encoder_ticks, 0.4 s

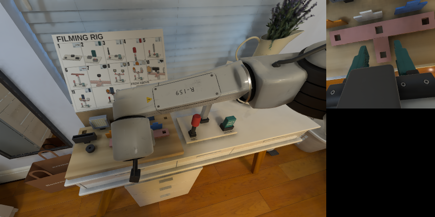R joints 11 96 -104 108 -122 71 -91, 765 303 845, 50 15 -85, 29 -96 0, 51. Torso joints 327. Base. Head 4 44. Camera 524 201 1252, 71 5 -70, 7 -100 0
2176,3136,864,3273,665,2861,1010,51,327,0,0,2048,2091,2551

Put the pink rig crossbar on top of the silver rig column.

2166,3113,843,3244,641,2841,1005,51,327,0,0,2048,2092,2552
